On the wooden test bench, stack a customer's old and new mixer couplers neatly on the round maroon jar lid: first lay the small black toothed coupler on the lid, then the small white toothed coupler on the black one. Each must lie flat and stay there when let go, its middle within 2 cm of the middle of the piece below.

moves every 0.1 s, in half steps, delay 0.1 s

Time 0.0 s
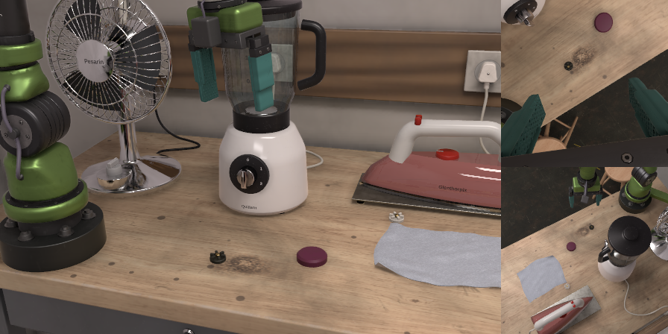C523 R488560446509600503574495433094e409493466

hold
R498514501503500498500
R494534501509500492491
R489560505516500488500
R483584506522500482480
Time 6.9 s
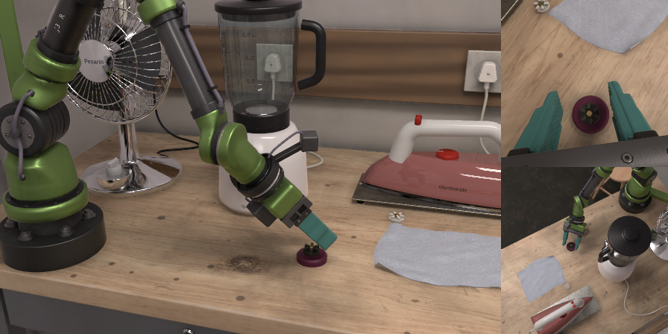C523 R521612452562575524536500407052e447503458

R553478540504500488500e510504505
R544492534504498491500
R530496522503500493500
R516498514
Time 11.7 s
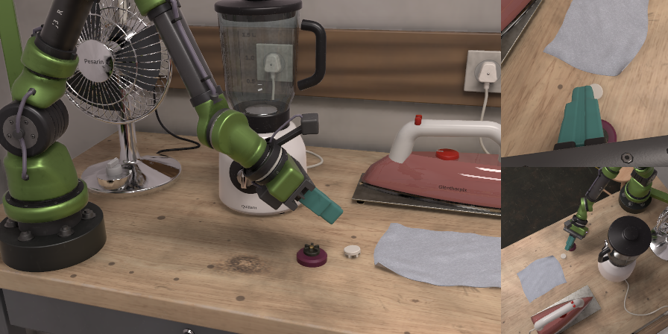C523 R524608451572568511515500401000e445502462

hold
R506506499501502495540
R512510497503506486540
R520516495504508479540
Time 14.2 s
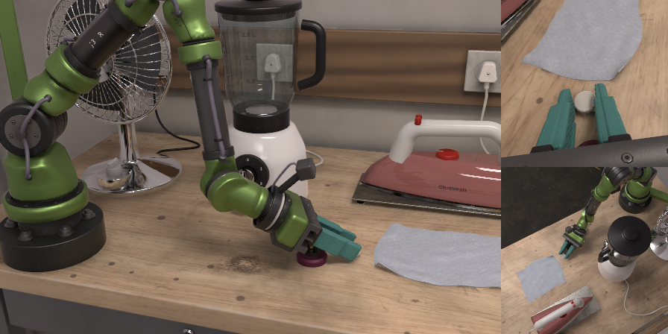C523 R532621450586552506507500400024e466518464

hold
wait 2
R499488498499496505500
R497474495497492514500
R492466484497490523500
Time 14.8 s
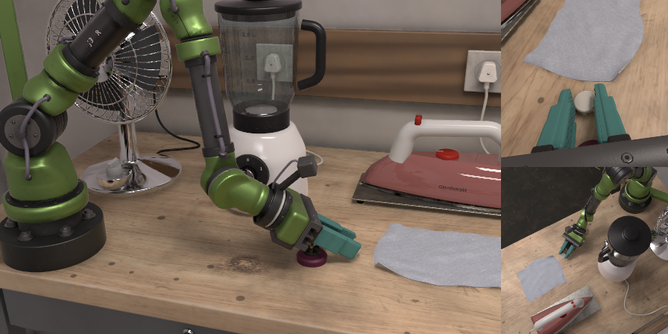C523 R531619450583556508510499400024e462514463

R488470472497488530500
R483482461495486534500
R481494453492486533500e464482452
R481504453493488530500e478494452
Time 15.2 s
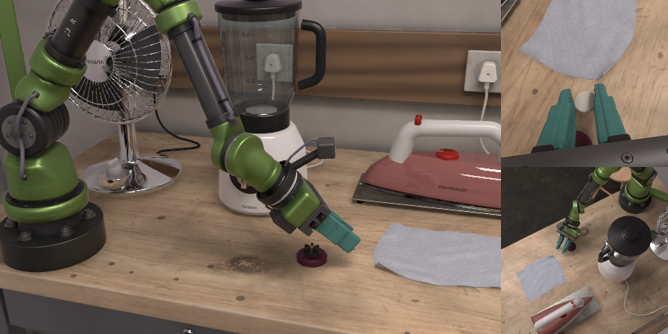C523 R528615442567573513520499402024e452507455

R484508454494488529500e496502474
R484510463497490525500
R486510473495492519500
R491508485484474508500
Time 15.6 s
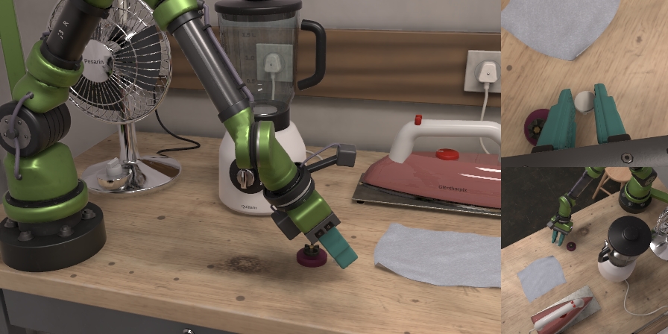C523 R525616434552584514527499404024e453508452

R497504495467446496500
R497502499456422489500
R498500501449410486500
R500500500447408486500
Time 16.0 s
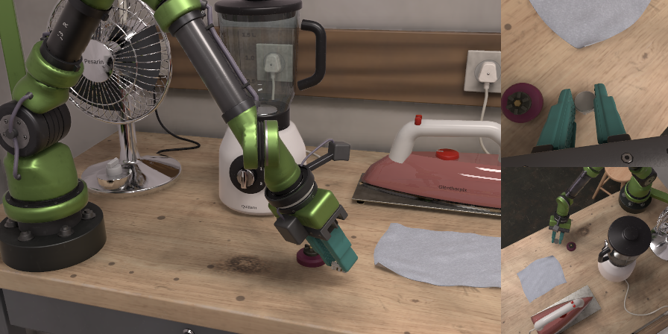C523 R524617433549586514569471434024e452508449

R501500502446406484500
R500500500446406484500
R498500501447406486500
R500500500447406486500
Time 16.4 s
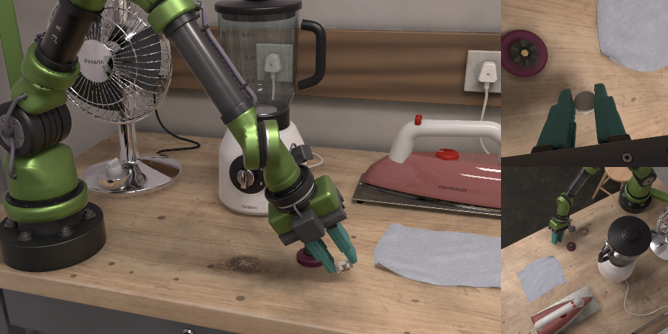C523 R524617433549586514586449508024e449508444

R500500500446404484500
R500500500446406484500
R500500500446406484500e491502482
R500500500446406484500e497500495
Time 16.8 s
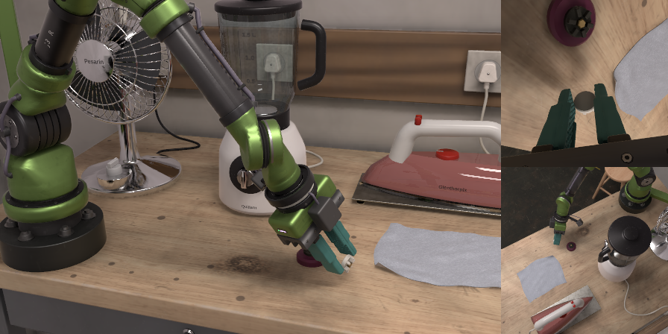C523 R524617433550586514548459578024e447509439

R500500500446406484500e501500502
R500500500447410486500e501500502
R500500500449416486500e501500502
R500500500466442490500e501500502
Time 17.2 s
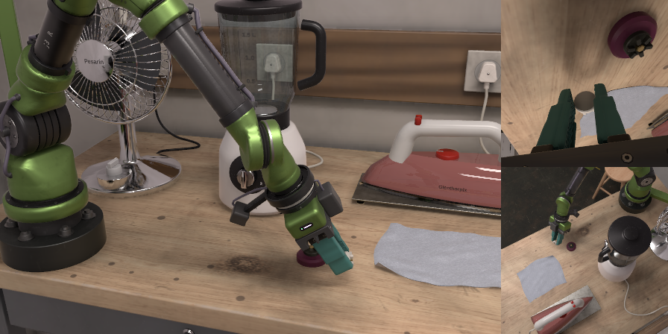C523 R525617433550586514484494598024e447509439

R499500503486474497500
hold
hold
R501514497
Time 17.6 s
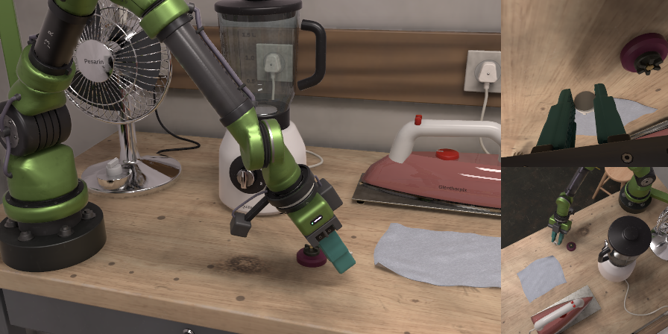C523 R524617433549586514472500596024e447509439

R499526498
R500528500e512514486
R500522500e512512493
R500514500e507506496
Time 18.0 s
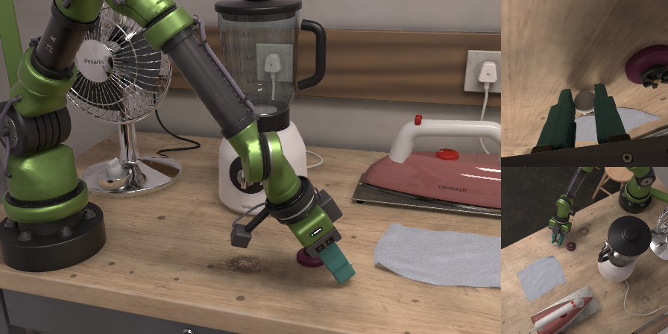C523 R525622433549586514472500596024e449511437

R500506500500500500522
hold
hold
hold
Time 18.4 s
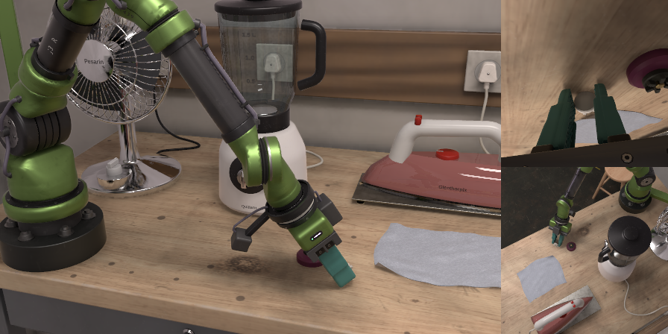C523 R525622433550586515472500596029e450512436

hold
hold
hold
hold
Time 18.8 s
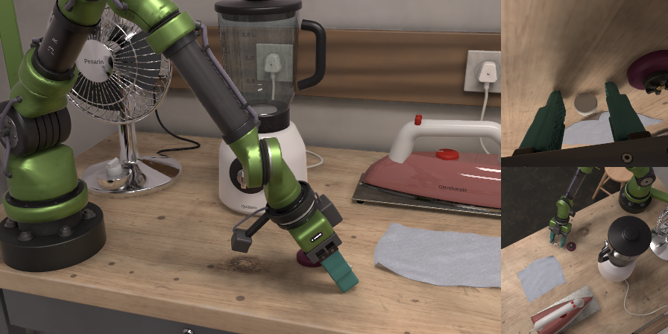C523 R525623433549586515472500596046e450512436

R511492503
R523484507
R536484509
R542490507
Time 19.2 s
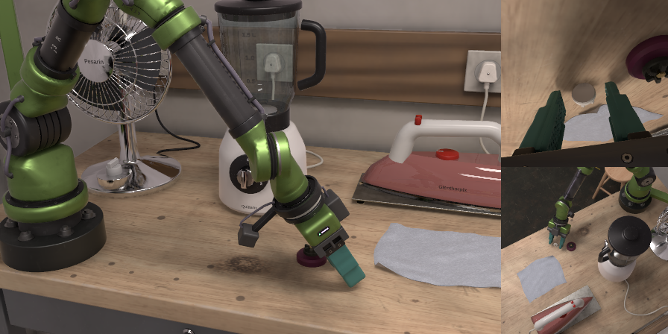C523 R529620434549586514472500596046e452512440

R543496497
R536500485
R520502476
R504500476
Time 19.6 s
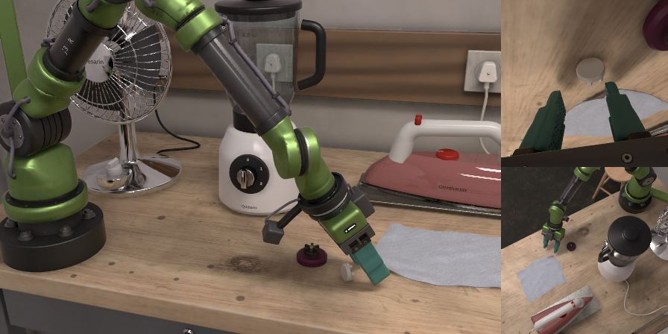C523 R536620432549586515472500596046e457515441

R490498480
R481496488
R476494491
R473494493
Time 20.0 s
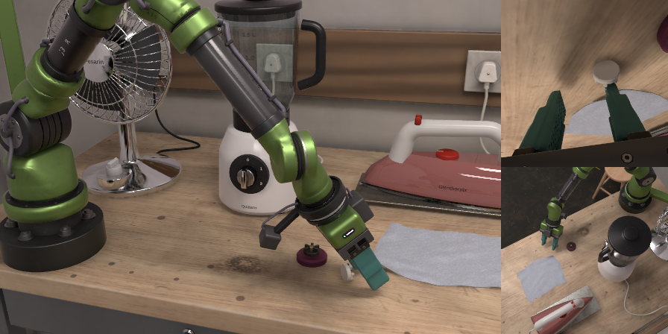C523 R533619429549586514472500596046e454514439

R473492493
R473490493501500497500
R474482499503500489500e464484482
R475474508506500480500e451482474
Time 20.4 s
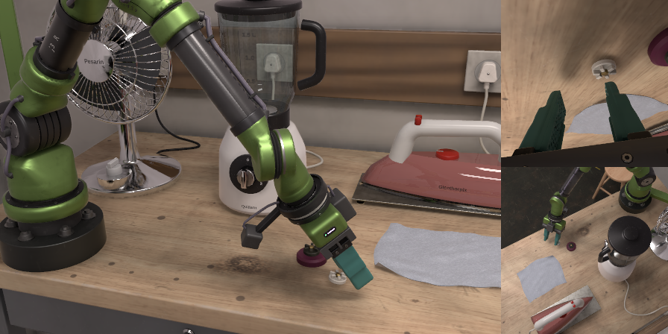C523 R527617428553584515472500596046e448510437

R473474521508500474500e453482480
R475478529509502476500e467482499
R485486521524524490500e496486524
R494496506546550507500e518492541
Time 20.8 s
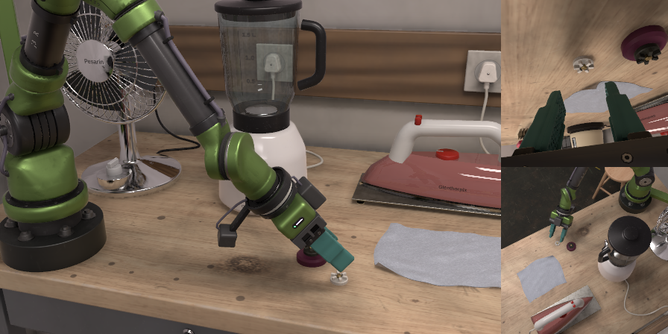C523 R522612432565574519480493598046e442507437

R501500502562568516500e523496538
R503498501568578519500
R500498500571580520500
R500500500574580521500
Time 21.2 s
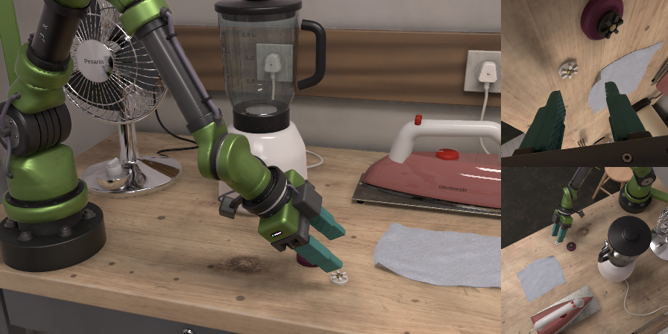C523 R522612432566573519534449579046e445506442

R500500500574580521500
R500500500572580522500
R500500500572580522500
R502500499571582520500
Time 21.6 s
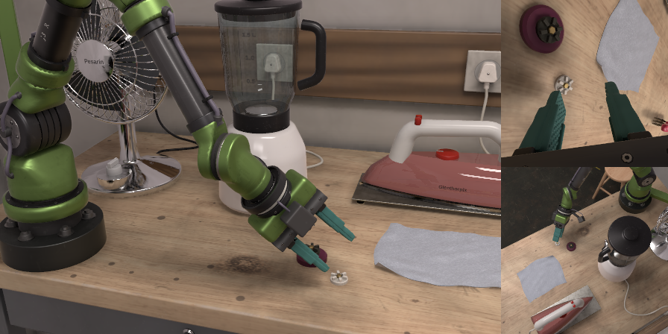C523 R522612432565573519573432512046e445506443

R500500500572582519500
R500500500574580521500
R500500500574580521500
R500500500572580522500
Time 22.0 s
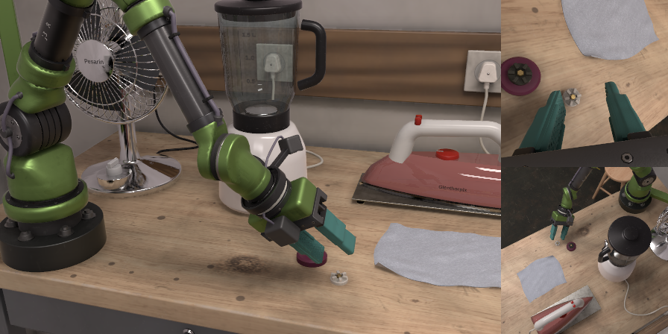C523 R522612432566573519565458437046e446506444

R500500500568576519500
R500500500562570516500
R500502500540544511500
R500500500515516505500
